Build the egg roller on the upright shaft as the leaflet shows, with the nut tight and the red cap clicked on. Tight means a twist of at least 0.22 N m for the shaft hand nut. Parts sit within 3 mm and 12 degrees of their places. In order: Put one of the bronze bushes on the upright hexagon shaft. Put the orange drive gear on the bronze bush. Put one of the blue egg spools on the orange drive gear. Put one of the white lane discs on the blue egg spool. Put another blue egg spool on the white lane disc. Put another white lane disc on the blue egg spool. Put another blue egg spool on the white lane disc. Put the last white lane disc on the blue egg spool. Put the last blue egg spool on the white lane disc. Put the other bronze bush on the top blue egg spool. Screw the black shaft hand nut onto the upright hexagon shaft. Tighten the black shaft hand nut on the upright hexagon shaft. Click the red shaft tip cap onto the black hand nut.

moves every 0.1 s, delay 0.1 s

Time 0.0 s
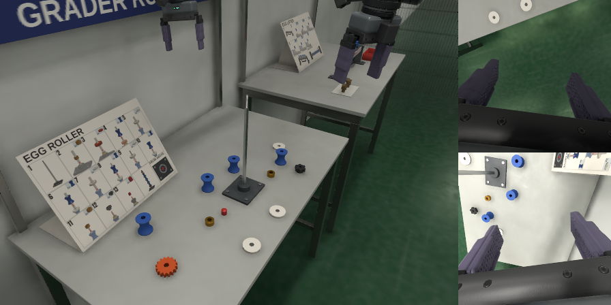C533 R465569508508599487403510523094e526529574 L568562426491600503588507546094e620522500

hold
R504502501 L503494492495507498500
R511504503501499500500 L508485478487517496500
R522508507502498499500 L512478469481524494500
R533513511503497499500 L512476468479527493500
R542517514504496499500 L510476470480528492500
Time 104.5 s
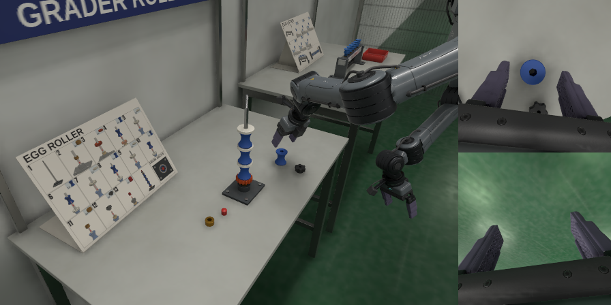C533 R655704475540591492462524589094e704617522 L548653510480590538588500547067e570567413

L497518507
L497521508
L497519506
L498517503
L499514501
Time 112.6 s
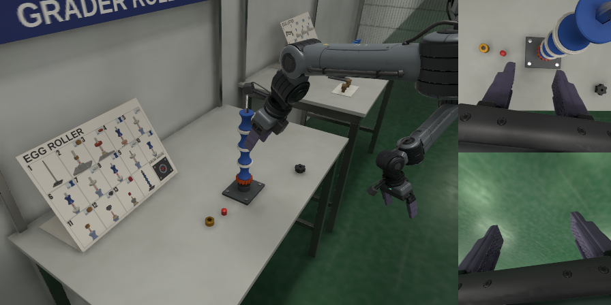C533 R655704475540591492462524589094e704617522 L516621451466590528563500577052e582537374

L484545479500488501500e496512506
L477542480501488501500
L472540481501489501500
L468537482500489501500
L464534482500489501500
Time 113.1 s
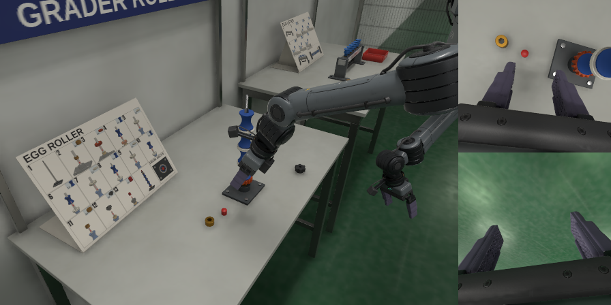C533 R655704475540591492462524589094e704617522 L504645439460589521545500589052e579545379

L462531483501489501500
L463528484501489501500
L470523488500491501500
L479516492500494501500
L489508496
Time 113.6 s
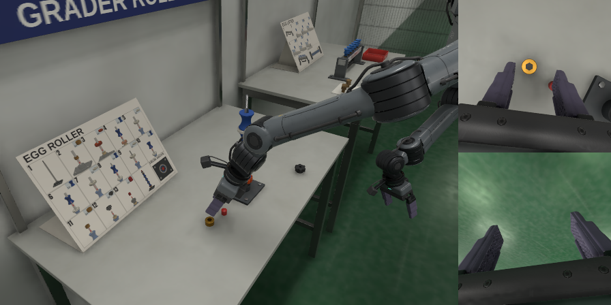C533 R655704475540591493462524589094e704617522 L486661431456589513528499596052e573556393

hold
hold
hold
hold
hold
L496509501
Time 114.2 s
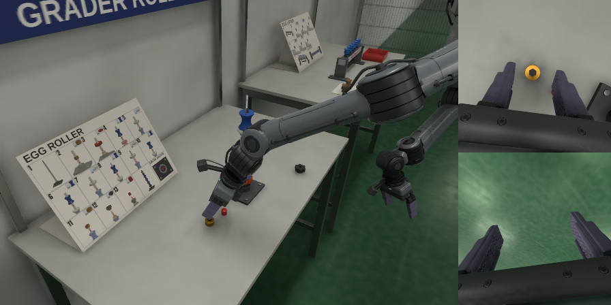C533 R655704475540591492462524589094e704617522 L484662430456589513527499596052e572558396

L492517503499500500500
L492520504
L493519503
L496517500
L499513500
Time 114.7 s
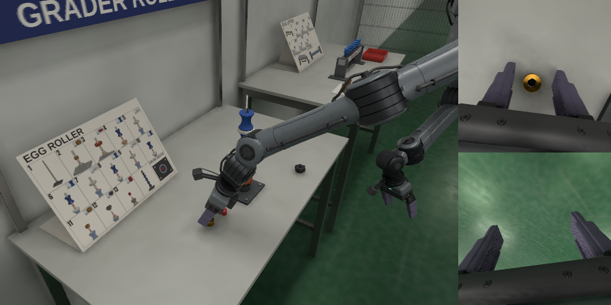C533 R655704475540591492462524589094e704617522 L481671431456589512527500596052e571565405

L500507500
hold
hold
L500500500500500500460
L500500500500500500460
L500500500500500500460
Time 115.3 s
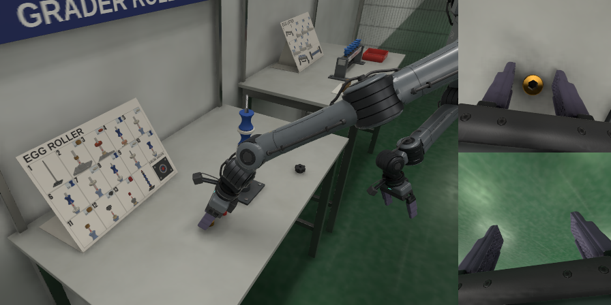C533 R655704475540591492462524589094e704617522 L481674431456589512527500596052e571568409

hold
L500500500500500500460
L500500500500500500465
hold
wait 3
L500485500
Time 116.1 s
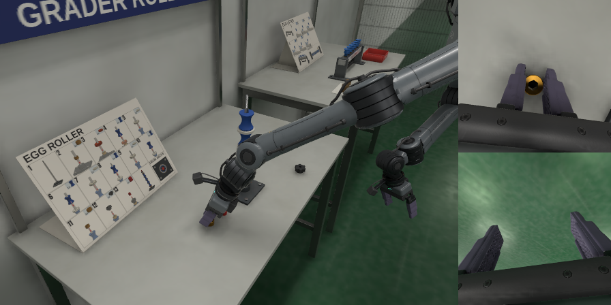C533 R655704475540591492462524589094e704617522 L481674431456589512527500596027e571568409

L501468502
L503456505500502500500
L508451512500504500500
L511450517500505500500e500466477
L513450519500506499500
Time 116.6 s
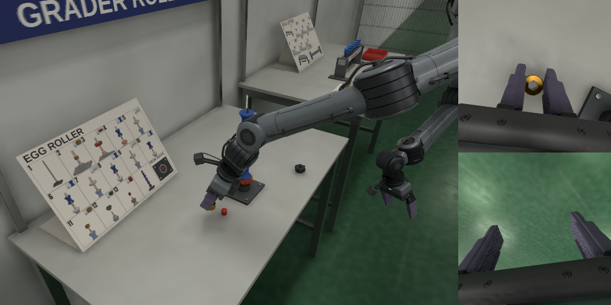C533 R655704475540591492462524589094e704617522 L483656434455589513529500596027e571555397

L513450519500506499500
L512450518500506500500
L513451519500506499500
L513451519500506499500
L512450519500506500500
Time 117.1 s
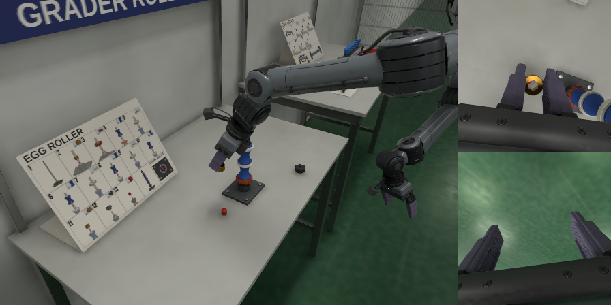C533 R656704475540591492462524589094e704617522 L490629444457589518540500592027e573541387

L512450519500506500500
L513450519500507499500
L513450520500507499500
L514450521500506500500e500477503
L515452522500506500500
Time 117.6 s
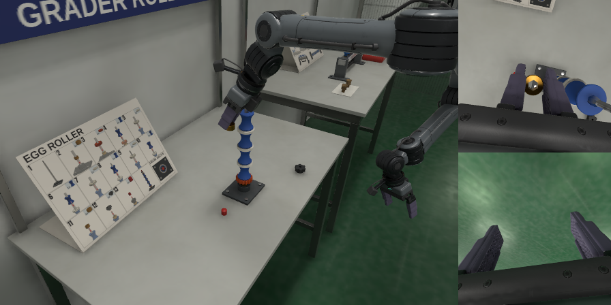C533 R655704475540591492462524589094e704617522 L497602455460589523551500586027e575531385

L517456525500507499500
L519465528500507499500
L518485527500506500500
L515504522500504500500
L509508512
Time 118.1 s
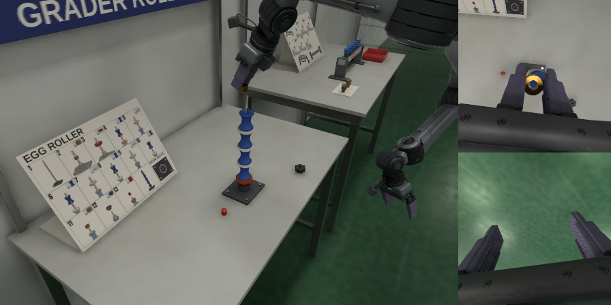C533 R655704475540591492462524589094e704617522 L506582468463589528560500580027e574522389

L503503504500501500500
hold
hold
L500507499
L500514499
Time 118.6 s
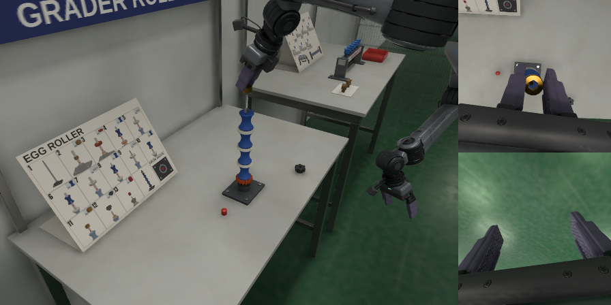C533 R655704475540591492462524589094e704617522 L508584471464589528562500578027e573523390

L500520499
L500524499
L500522500
L500518500
L500515500
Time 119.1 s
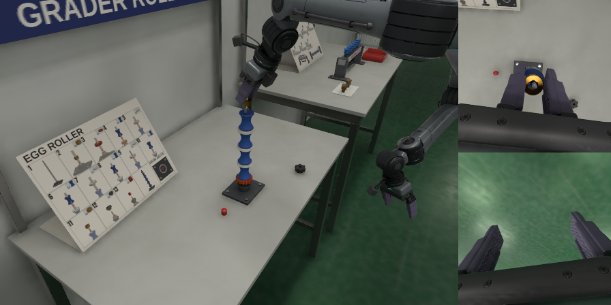C533 R656704475540591492462524589094e704617522 L508595471464589528562500578027e573527389

L500513500
L500507500
hold
hold
L500501500500500499517
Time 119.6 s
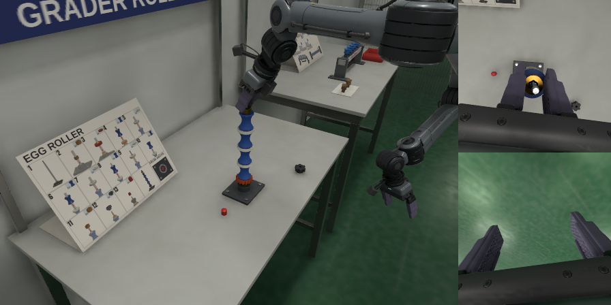C533 R655704475540591492462524589094e704617522 L508600471464589528562500578027e572530389

hold
hold
hold
hold
hold
